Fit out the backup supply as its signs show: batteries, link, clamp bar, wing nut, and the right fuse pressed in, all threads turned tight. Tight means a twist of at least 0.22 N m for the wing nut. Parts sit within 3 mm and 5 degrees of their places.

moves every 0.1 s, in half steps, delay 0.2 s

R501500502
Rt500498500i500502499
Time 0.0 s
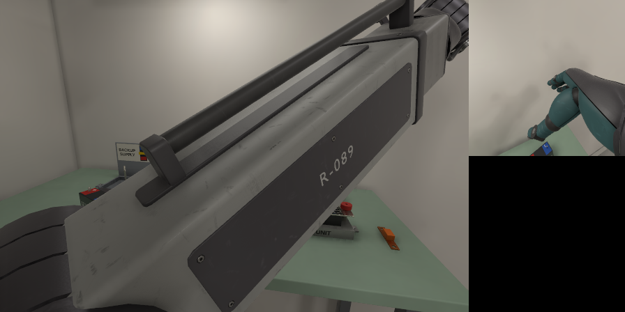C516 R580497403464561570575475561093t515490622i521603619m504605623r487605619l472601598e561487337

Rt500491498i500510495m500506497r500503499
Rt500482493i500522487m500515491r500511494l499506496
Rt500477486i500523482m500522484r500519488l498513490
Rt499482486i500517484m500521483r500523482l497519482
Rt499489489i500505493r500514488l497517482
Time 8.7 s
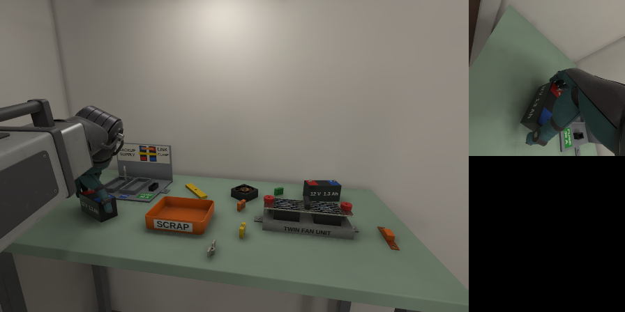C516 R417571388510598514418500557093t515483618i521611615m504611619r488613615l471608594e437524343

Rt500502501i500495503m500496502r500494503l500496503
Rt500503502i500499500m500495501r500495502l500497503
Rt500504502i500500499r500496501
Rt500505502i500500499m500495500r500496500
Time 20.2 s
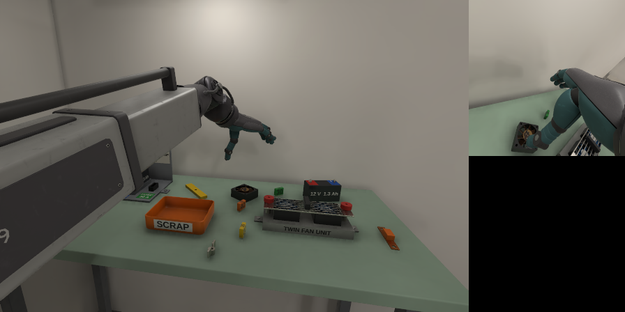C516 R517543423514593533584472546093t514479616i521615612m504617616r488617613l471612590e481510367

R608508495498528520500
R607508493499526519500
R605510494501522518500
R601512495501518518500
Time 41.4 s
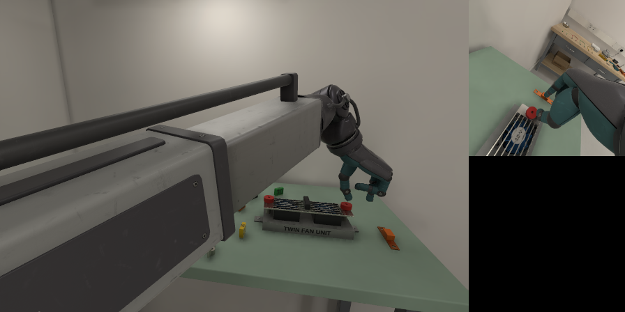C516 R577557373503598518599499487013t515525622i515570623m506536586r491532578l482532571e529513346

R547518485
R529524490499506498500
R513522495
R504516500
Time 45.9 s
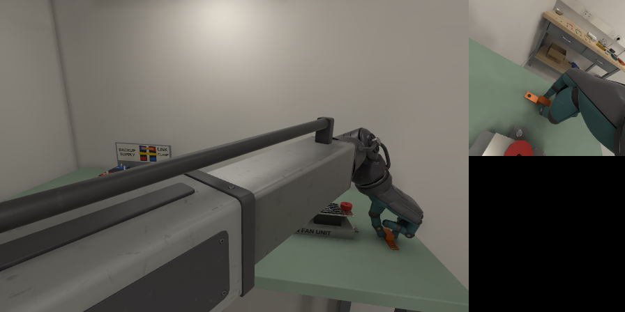C516 R590576368504598517597500478000t515535621i516562622m506535583r492531575l482532567e542529345

Rm500499496r500499496l501499496
R501492502m500499496r500499496l500499496
R501478502m500499496r500499496
R500462500m501499496r500499496l500500498
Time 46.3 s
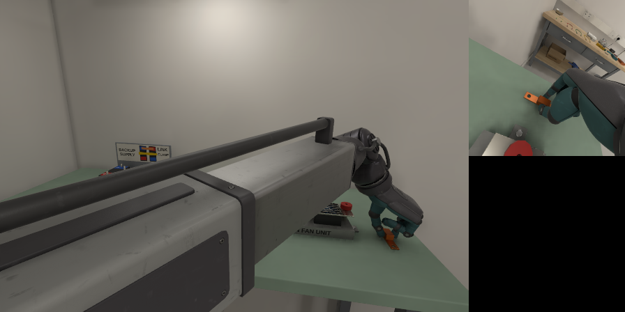C516 R590576368504598517597500478000t515535622i516562622m506533579r492530572l484531562e542529345

R500444500m501499496r500499496l500501498
R498436501
R493442504500498500500m500500497r500500496l500501499
R475456512500494500500
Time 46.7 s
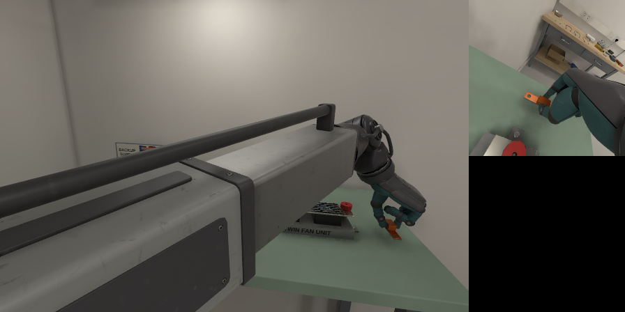C516 R590568368504598517597500478000t515535622i516561622m507532574r492529568l483530558e543522345

R450468522499492498500
R428476530500488496500t502511496m500501498r500501498l501500500
R411484538500482496500
R401486541500480493500
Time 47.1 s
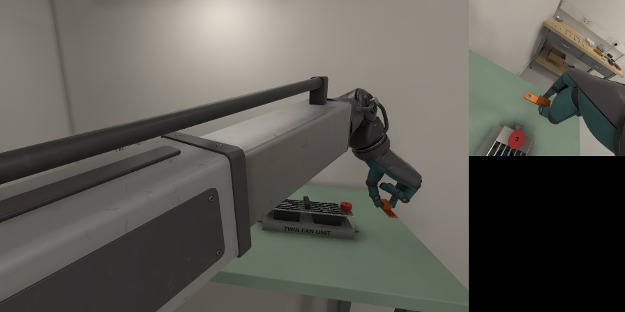C516 R585557370504598517598499481000t515535622i516561622m507532571r492528565l483531557e537514346

R399488540503478489500
R399490540505476488500
R400492539504474486500
R399494540505474485500
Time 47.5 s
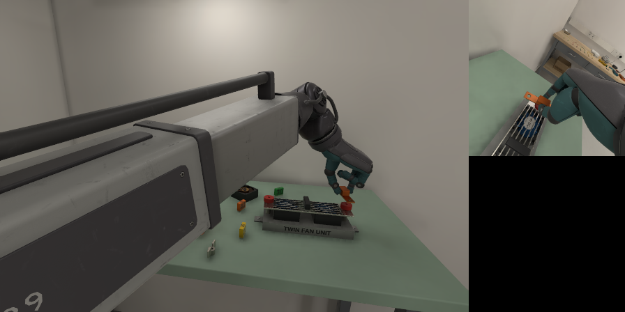C516 R564554379508598519600493495000t516535622i516561622m507533570r492529564l483531556e517513348

R401494541507472484500
R400494542505470485500
R400496539503470489500
R400496539502470492500
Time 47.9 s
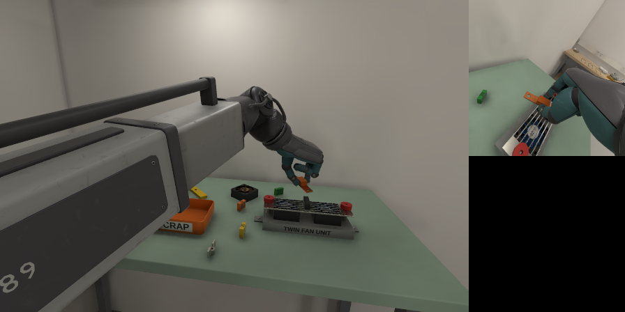C516 R542552388515596524597481515000t516535622i516561622m507533570r492529564l483531556e496515346

R401496541500468496500
R402496543498466497500
R402496543498466497500
R401496541498466497500
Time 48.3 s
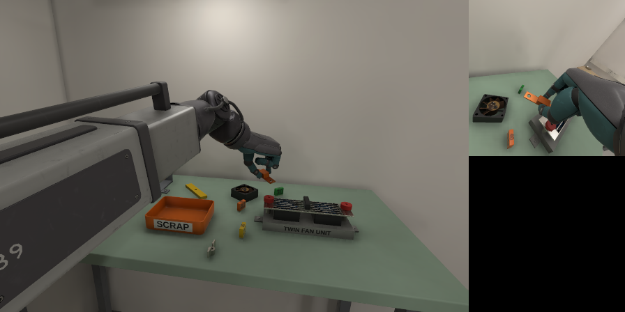C516 R520551397516594529590474536000t516535622i516561622m507533570r492529564l483531556e480517346

R403496540498466497500
R404496542499466498500
R402496543499466498500
R404496542497468499500
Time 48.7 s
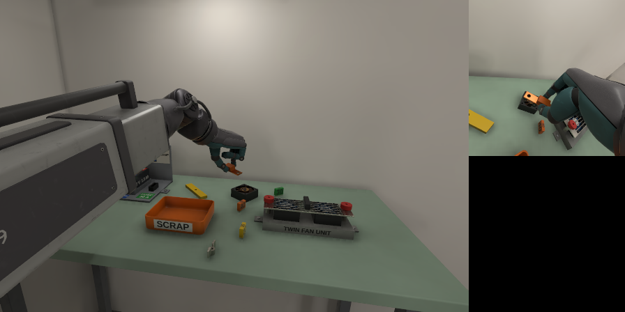C516 R498550405513594531577471557000t516535622i516561622m507533570r492529564l483531556e467517348

R402496543494468501500
R405498543490468506500
R406498545486468508500
R406498545484468512500
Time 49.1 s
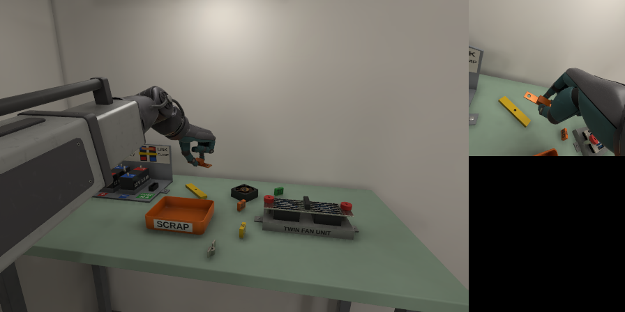C516 R476549414507595530560472575000t516535622i516561622m507533570r492529564l483531556e455515352

R406498545482470513500
R404500546482470513500
R406500545485472511500
R407502543488476511500
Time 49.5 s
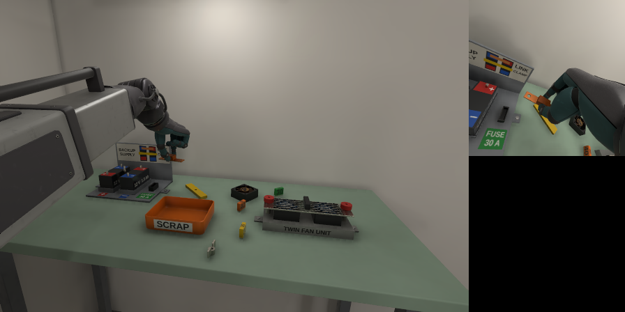C516 R454549424495598519542485589000t516535622i516561622m507533570r492529564l483531556e447511363

R410504540492480509500
R418506538494482506500
R430508534498486504500
R450516525500490504500
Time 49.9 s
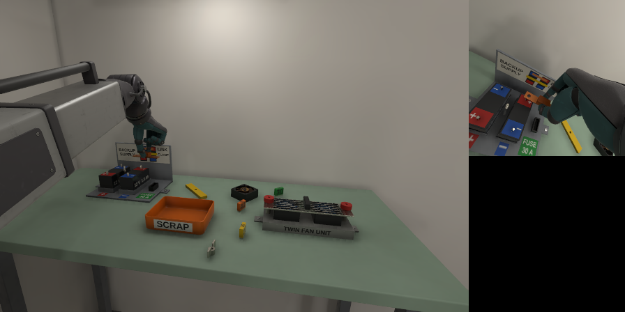C516 R433550432486599508526496596000t516535622i516561622m507533570r492529564l483531556e437508376

R470526513499494503500
R485528506499496503500
R495522503
R501514502
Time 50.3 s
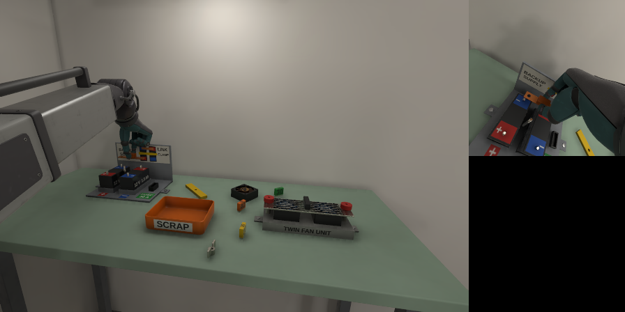C516 R421554437484598506518497598000t516535622i516561622m507533570r492529564l483531556e429511382

hold
hold
hold
hold
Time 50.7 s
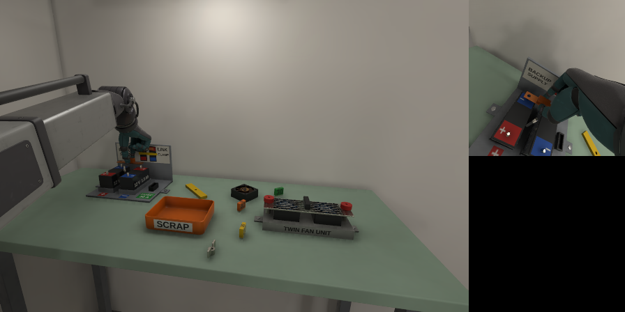C516 R420557438483598505517498598000t516535622i516561622m507533570r492529564l483531556e429514383

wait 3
R504498500
R506498499
hold
R502500499
hold
hold
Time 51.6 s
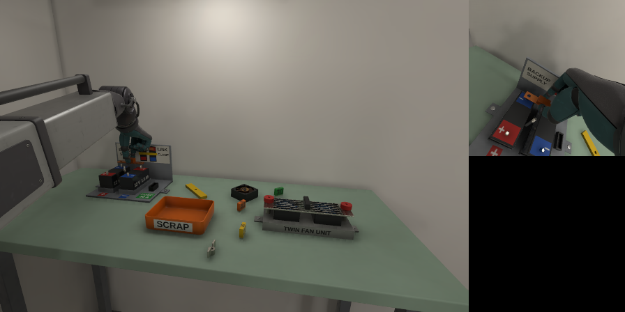C516 R421557438483598505517498598000t516535622i516561622m507533570r492529564l483531556e430514382

R503500501497502499500
R503500501495502499500
R503504501
R503506501
R503508501
